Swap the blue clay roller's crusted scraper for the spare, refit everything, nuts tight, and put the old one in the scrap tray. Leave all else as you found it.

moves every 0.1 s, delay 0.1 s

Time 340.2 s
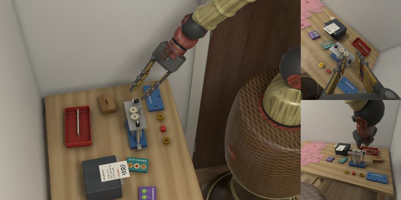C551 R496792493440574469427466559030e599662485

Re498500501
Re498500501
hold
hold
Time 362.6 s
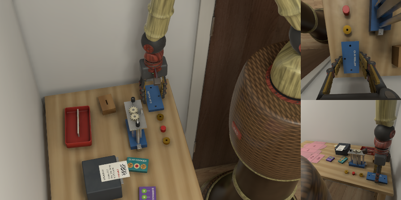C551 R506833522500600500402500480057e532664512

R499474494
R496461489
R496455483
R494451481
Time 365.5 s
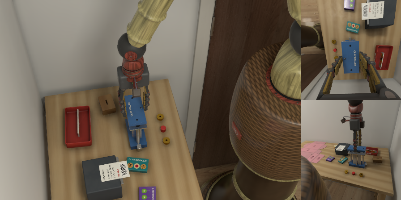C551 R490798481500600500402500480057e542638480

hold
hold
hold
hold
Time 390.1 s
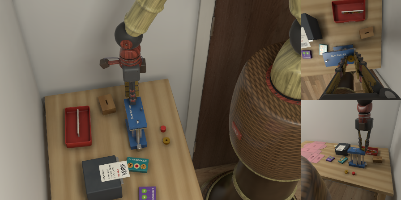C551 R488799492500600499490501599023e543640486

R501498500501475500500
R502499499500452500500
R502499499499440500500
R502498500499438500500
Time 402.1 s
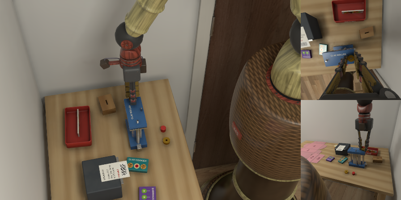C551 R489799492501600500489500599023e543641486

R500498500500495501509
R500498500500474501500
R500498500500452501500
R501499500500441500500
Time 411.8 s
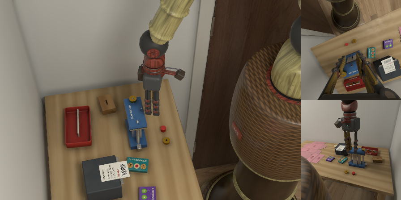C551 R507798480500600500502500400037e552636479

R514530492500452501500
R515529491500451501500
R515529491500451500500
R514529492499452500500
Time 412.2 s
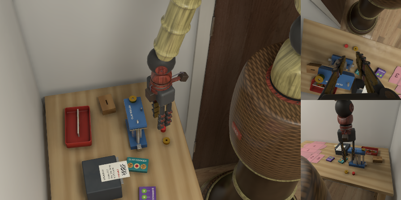C551 R513812476500600500566500425037e545645476

R513527492499456500500
R510523494500463501500
R508518496500477501500
R504512498500490501500
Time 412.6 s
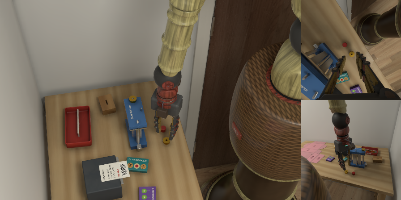C551 R517823473500600500597500474037e540653474

R502506500
hold
hold
R501498500
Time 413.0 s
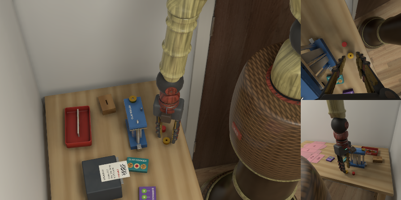C551 R518826473500600500598500478037e539655474

hold
hold
R500508500
R500516501499500500500
R501517501
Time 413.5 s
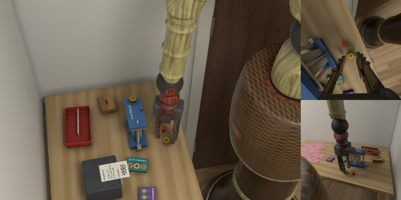C551 R518830473500600500598500478037e537658474

R500511501500500500463
R502505500
R501501500
hold
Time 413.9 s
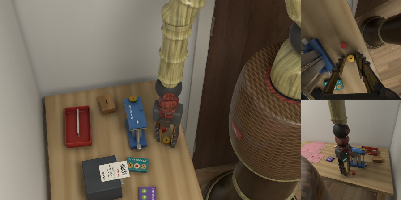C551 R518833473500600500598500478037e535661474

hold
hold
hold
hold
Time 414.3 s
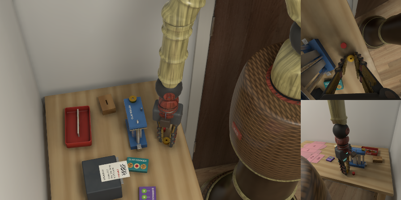C551 R518833473500600500598500478024e535661474

hold
R500486500500497500500
R498472500500493500500
R493457499500486500500
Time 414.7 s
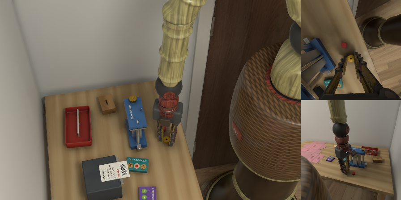C551 R517828473500600500598500483023e538656474

R490450498499480500500
R488446498499477500500
R487447498500475500500
R484449498500471499500
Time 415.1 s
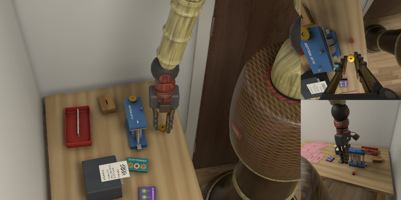C551 R512807472499600500599501514023e549640474

R482454498500467499500
R479469497500460500500
R477484497500455500500
R475494497500452500500
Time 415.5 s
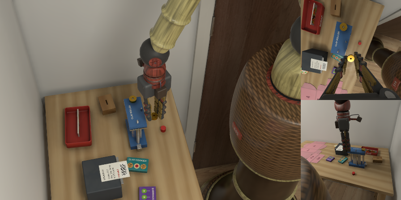C551 R504794471500600500577500564023e554633474

R475497497499452500500
R479497498499457501500
R485498499500465501500
R491501499500479501500
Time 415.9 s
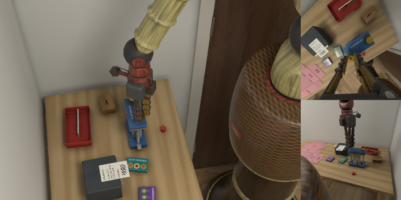C551 R494793470500600500526500597023e550635474

R496504499500491500500
hold
R500500500
hold
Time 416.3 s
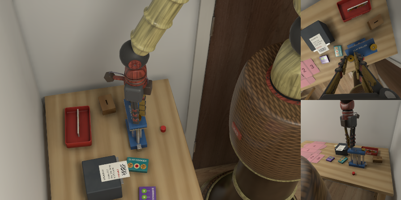C551 R493795470500600500518500598023e548637473

hold
hold
hold
R500499500
R500500500
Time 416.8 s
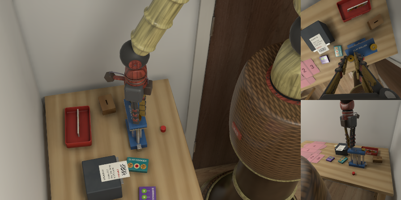C551 R493795470500600500518500598023e548637473

R500501500
R501503500
R502504500
R502504500
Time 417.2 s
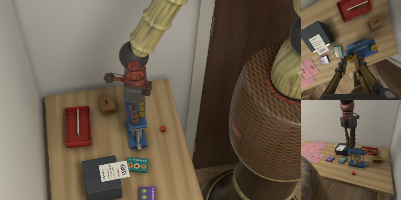C551 R493796470500600500518500598023e547638473

R501498500
hold
hold
R502499501
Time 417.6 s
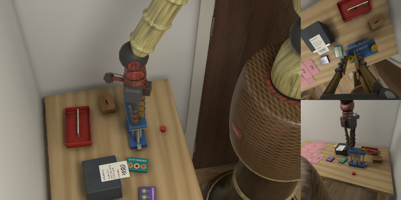C551 R492796469501600500518500598023e547638473

hold
hold
R502497500
R501496500
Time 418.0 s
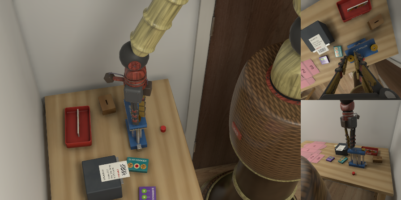C551 R493796470500600500518500598023e548637473

R501496500
R500497500
R500499500
R500501500
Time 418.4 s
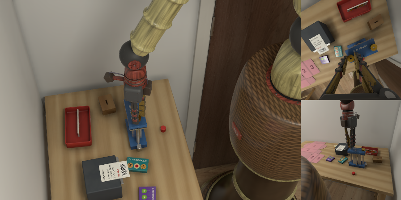C551 R492795470500600500518500598023e548637473

R501503501
R501504501
R501498500
hold
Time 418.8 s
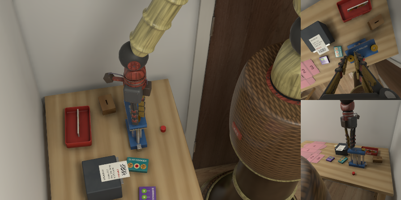C551 R493796470500600500518500598023e547638473

hold
hold
hold
hold
hold
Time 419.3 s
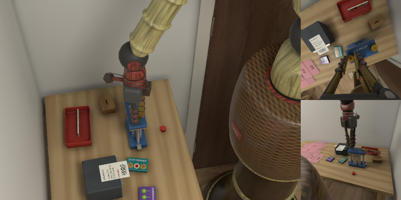C551 R492796470500600500518500598023e547638473

R501497501
R501496501
R502496500
R504497500
R504500500
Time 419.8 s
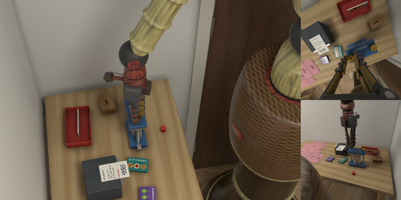C551 R493795470500600500518500598023e548637473

R503502500
R501504500
R500504500
R501498500
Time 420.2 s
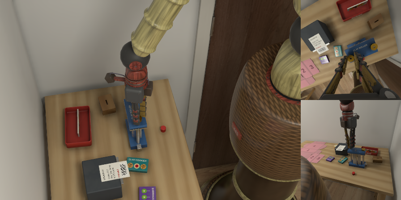C551 R493796470501600500518500598023e547638473

hold
hold
R501499501
hold
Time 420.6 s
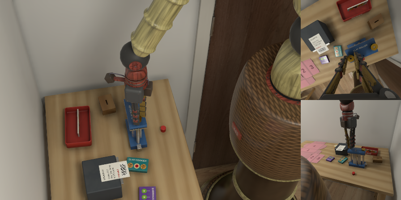C551 R493796470501600500518500598023e548637473

hold
hold
R501497500
R501495500
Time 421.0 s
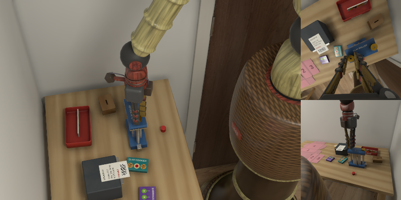C551 R493796470500600500518500598023e548637473

hold
R500497501500500501500
R500500501
R500502501
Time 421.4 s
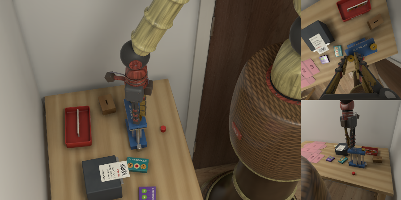C551 R493795470500600500518500598023e548637473

R501504500
R501504500
R502504501
R501504501
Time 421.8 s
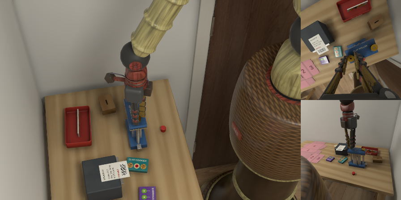C551 R493797470500600500518500598023e547638473

hold
R501498501
hold
hold
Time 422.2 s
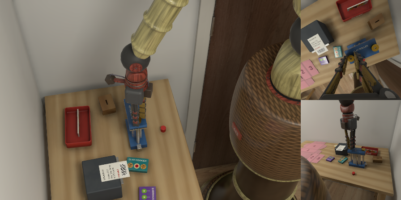C551 R493798470500600500518500598023e547639473

hold
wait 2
R501498501500504500500
R501498501500525500500
R501498501500547500500
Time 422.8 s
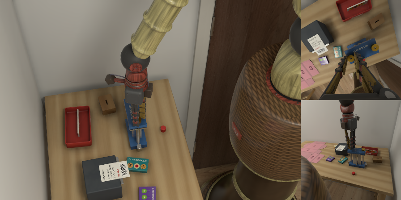C551 R493798470500600500524500597023e547639473

R501498501500559500500
R501498501500562500500
R501498501500562500500
R501498501500562500500
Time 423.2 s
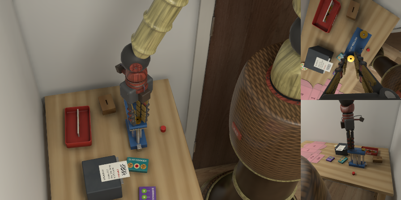C551 R493798470500600500588500547023e547639473

R501498501501562500500
R501498501501562500500
R500498501500562500500
R500499501500562500500
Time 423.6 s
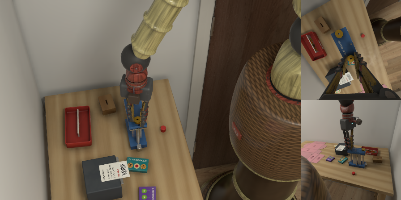C551 R493798470500600500592500461023e547639473

R500499501500562500500
R500499501500562500500
R500499501501562500500
R500499501500562500500
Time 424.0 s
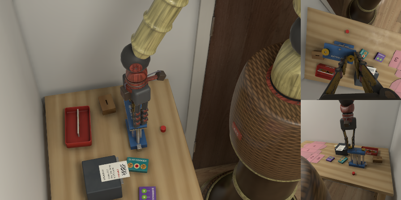C551 R493798470500600500527500404023e546639473

R500499501500562500500
R500499502501562500500
R500499502501562500500
R500499502501562500500
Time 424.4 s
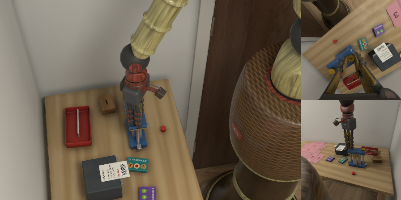C551 R493798470500600500442500419023e546639473

R500499502501562500500
R501499502501562500500
R501499502501562500500
R501499502501562499500
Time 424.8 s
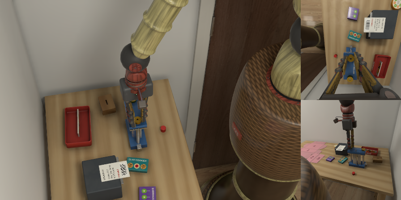C551 R493798470500600499400500494023e547639474

R501499502500562499500
R501499502501562500500
R501499502501562500500
R501499501500558500500
